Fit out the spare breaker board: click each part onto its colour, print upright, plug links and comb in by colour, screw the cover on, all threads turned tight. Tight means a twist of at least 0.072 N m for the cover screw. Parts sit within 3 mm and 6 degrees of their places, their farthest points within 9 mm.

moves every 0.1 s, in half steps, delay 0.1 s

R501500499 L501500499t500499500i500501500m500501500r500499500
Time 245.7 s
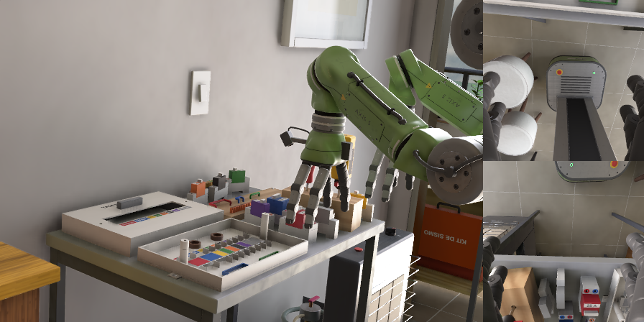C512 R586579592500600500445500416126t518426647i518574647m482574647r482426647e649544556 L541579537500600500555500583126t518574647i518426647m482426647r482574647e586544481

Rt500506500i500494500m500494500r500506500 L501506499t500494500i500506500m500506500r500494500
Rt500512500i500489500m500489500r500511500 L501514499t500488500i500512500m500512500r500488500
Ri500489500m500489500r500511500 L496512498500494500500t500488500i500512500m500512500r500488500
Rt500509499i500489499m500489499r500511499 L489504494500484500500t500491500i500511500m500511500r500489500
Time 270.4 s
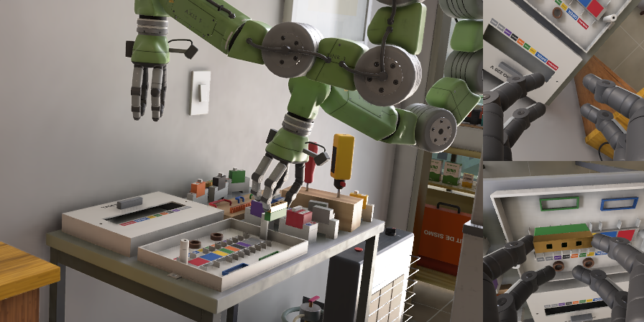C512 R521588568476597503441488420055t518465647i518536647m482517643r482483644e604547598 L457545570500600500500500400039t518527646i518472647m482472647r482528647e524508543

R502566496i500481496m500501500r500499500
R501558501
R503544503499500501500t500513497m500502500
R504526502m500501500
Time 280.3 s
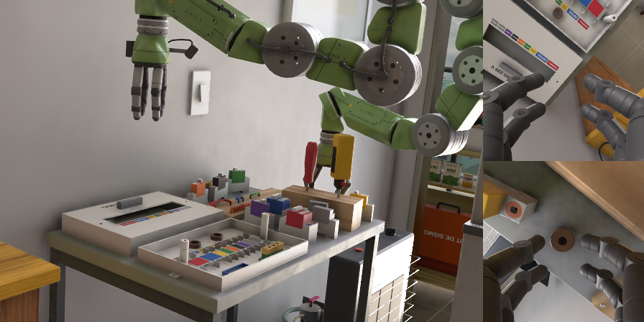C512 R563609668500600500401500485036t518474647i518526647m482526646r482474646e616551612 L457545570500600500500500400039t518527646i518472647m482472647r482528647e524508543

R503504500
R503500500
hold
Rt500503500i500497500m500498500r500502500
Rt500509500i500491500m500492500r500508500
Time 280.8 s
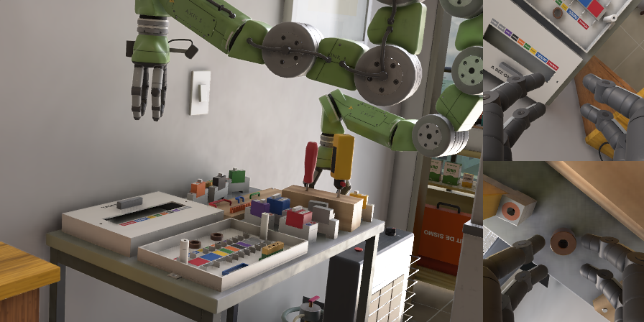C512 R564610668500600500401500485036t518474647i518526647m482526646r482474646e616551612 L457545570500600500500500400039t518527646i518472647m482472647r482528647e524508543

Rt500512500i500488500m500488500r500511500
Rt500505500i500495500m500495500r500505500
Rt500504498i500493497m500494498r500506498
Rt500509495i500485493m500490495r500511495
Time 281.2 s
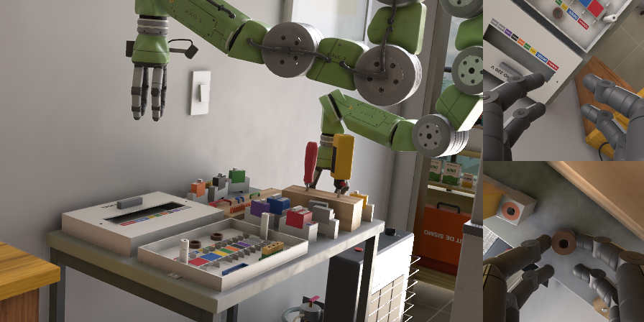C512 R564609668500600500401500485023t518481647i518520648m482518647r482482646e616551612 L457545570500600500500500400039t518527646i518472647m482472647r482528647e524508543

Rt500514494i500480491m500484493r500516493
hold
Rt500514495i500481493m500491497r500509497
Rt500514495
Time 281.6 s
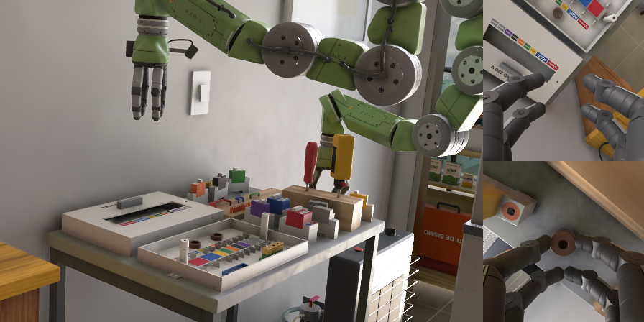C512 R564610668500600500401500485020t518482646i518518646m482506641r482494641e616551612 L457545570500600500500500400039t518527646i518472647m482472647r482528647e524508543

Rr500505498
R501496499
R500480500500498500500
R497464500500494500500
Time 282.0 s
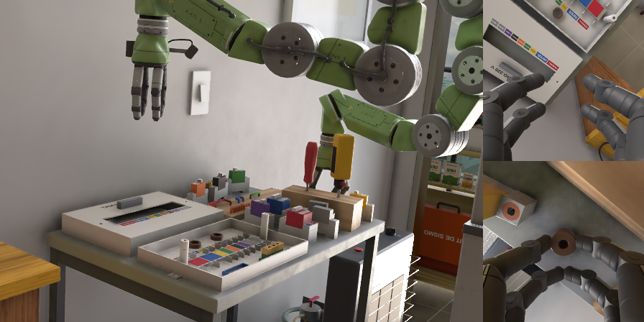C512 R564609668500600500401500485020t519482646i518518646m482506642r482494642e616551612 L457545570500600500500500400039t518527646i518472647m482472647r482528647e524508543

R487446501500480500500
R474436504500466500500
R461440508500450500500
R454452509500440500500
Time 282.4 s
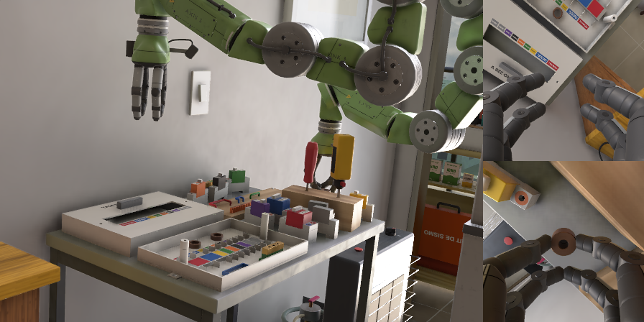C512 R560597669500600500406500467020t519482646i518518646m482506642r482494642e612548615 L457545570500600500500500400039t518527646i518472647m482472647r482528647e524508543

R449464508500432500500
R447470507501428501500
R446474503501426501500
R447476494501426501500
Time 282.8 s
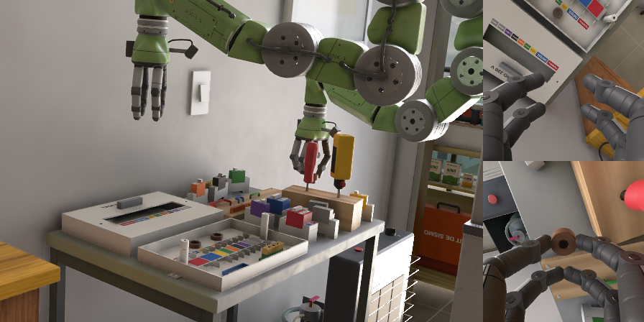C512 R548590671500600501433500425020t519482646i518518646m482506642r482494642e604543621 L457545570500600500500500400039t518527646i518472647m482472647r482528647e524508543

R447480483501426504500
R448482474501426504500
R447486462501426504500
R446492449500428506500
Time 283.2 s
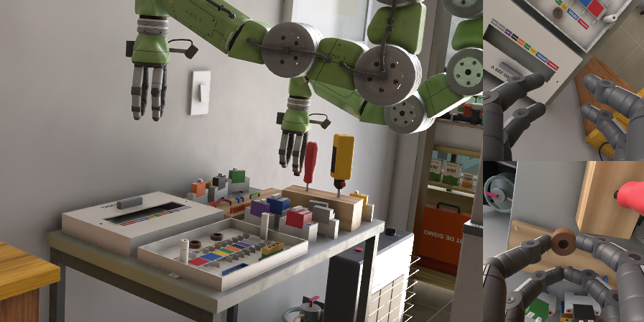C512 R536586667498600501483501402020t519482646i518518646m482506642r482494642e599540622 L457545570500600500500500400039t518527646i518472647m482472647r482528647e524508542

R447498432498428507500
R448500418497426508500
R450502408495426507500
R449504404495428507500
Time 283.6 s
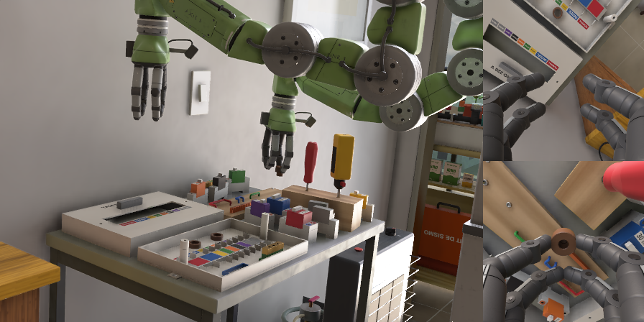C512 R524586651494600497536500407020t519482646i518518646m482506642r482494642e595539618 L457545570500600500500500400039t518527646i518472647m482472647r482528647e524508542

R449506401493428507500
R450508402493428507500
R452510404496426504500
R456512405497426503500
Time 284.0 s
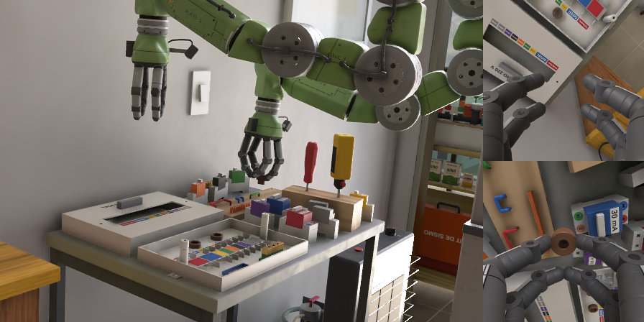C512 R513588630494599490579499439020t519482646i518518646m482506642r482494642e589538615 L457545570500600500500500400039t518527646i518472647m482472647r482528647e524508542

R461514409500428500500
R465516413503428500500
R469518415504426502500
R475520418507428502500
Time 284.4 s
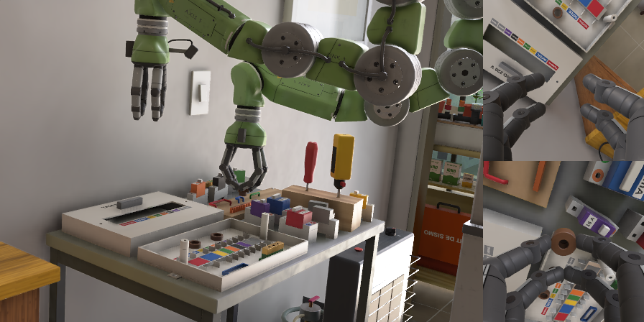C512 R504591611501599489599498490020t519482646i518518646m482506642r482494642e580534609 L457545570500600500500500400039t518527646i518472647m482472647r482528647e524508542

R479524419508430503500
R480526424510430505500
R484530431508436506500
R488532441507444507500
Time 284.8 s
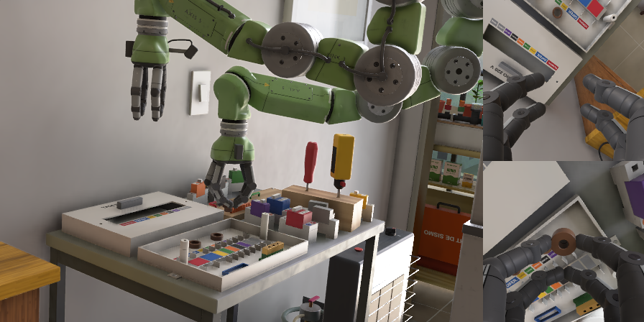C512 R499597594503600497591499541020t519482646i518518646m482506642r482494642e575533601 L457545570500600500500500400039t518527646i518472647m482472647r482528647e524508542

R492532461503462506500
R497528479501480504500
R500516492
R503506500
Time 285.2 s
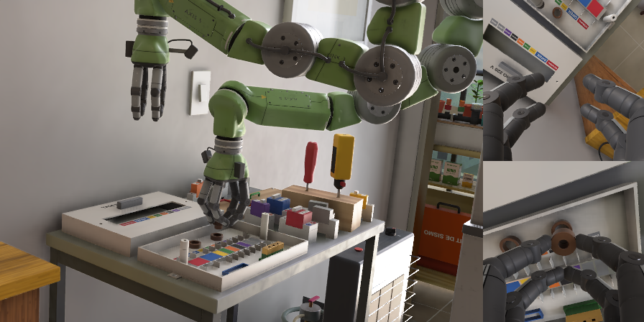C512 R497604586500600500578500562020t519482646i518518646m482506642r482494642e574533598 L457545570500600500500500400039t518527646i518472647m482472647r482528647e524508543

R504500502500500500500
hold
hold
hold
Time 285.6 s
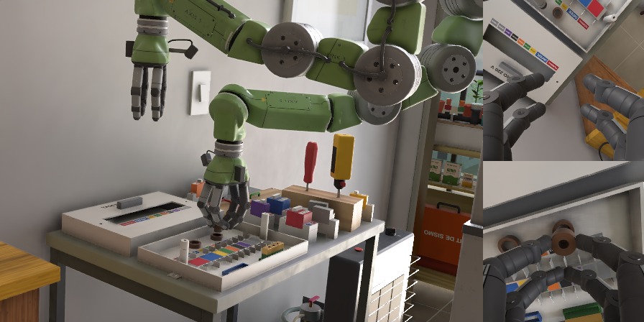C512 R497604586500600500578500562020t519482646i518518646m482506642r482494642e574533598 L457545570500600500500500400039t518527646i518472647m482472647r482528647e524508542

hold
hold
R504498502
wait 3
R501500501
R500502503500500503500
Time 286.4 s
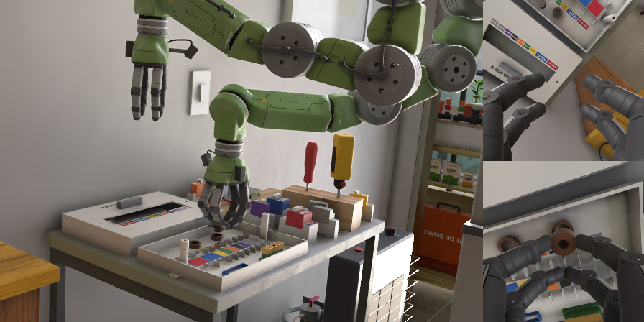C512 R497604586500600500578500562020t519482646i518518646m482506642r482494642e574533598 L457545570500600500500500400039t518527646i518472647m482472647r482528647e524508542

R501504501
R503504500
R503504500
hold
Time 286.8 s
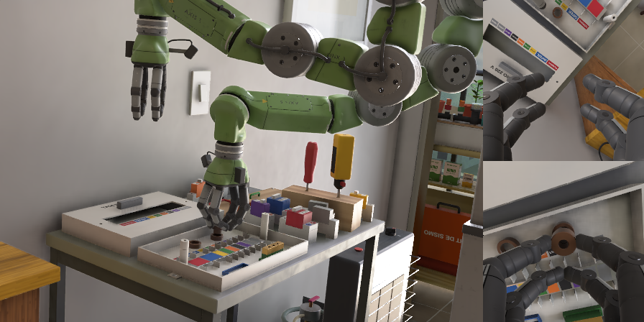C512 R497605586499600500578501562020t519482646i518518646m482506642r482494642e574534598 L457545570500600500500500400039t518527646i518472647m482472647r482528647e524508542

R503504500
R503506500
R503508500
R503508500
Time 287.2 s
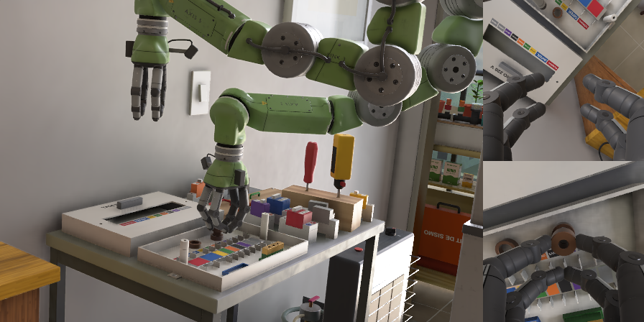C512 R497606586499600500578501562020t519482646i518518646m482506642r482494642e574534598 L457545570500600500500500400039t518527646i518472647m482472647r482528647e524508542

R504508502
R506506500
hold
hold
